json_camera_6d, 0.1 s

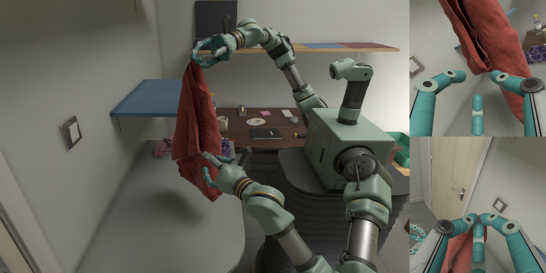R -24 -237 736, -75 53 -39, -57 -23 79, 2, tips 0 -7 147, 8 7 148, -7 6 148. L 17 80 742, -54 -35 77, 84 -27 47, 43, tips 0 30 147, 25 -15 147, -26 -15 147. Base. Camera 1543, -2 -88 -48
{"right": {"position": [-0.024, -0.237, 0.736], "rotation": [-0.328, -0.817, -0.473, -0.570, -0.228, 0.789], "gripper": 0.002, "thumb": [0.000, -0.007, 0.147], "index": [0.008, 0.007, 0.148], "middle": [-0.007, 0.006, 0.148]}, "left": {"position": [0.017, 0.080, 0.742], "rotation": [-0.047, -0.896, -0.441, 0.842, -0.273, 0.465], "gripper": 0.043, "thumb": [0.000, 0.030, 0.147], "index": [0.025, -0.015, 0.147], "middle": [-0.026, -0.015, 0.147]}, "base": [0.000, 0.000, 0.000]}

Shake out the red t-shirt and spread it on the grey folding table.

{"right": {"position": [-0.034, -0.238, 0.735], "rotation": [-0.331, -0.831, -0.448, -0.490, -0.254, 0.834], "gripper": 0.034, "thumb": [0.000, 0.019, 0.129], "index": [-0.024, -0.014, 0.120], "middle": [0.024, -0.013, 0.120]}, "left": {"position": [-0.002, 0.074, 0.761], "rotation": [-0.087, -0.921, -0.380, 0.828, -0.279, 0.487], "gripper": 0.044, "thumb": [0.000, 0.030, 0.147], "index": [0.026, -0.015, 0.147], "middle": [-0.026, -0.015, 0.147]}, "base": [0.000, 0.000, 0.000]}
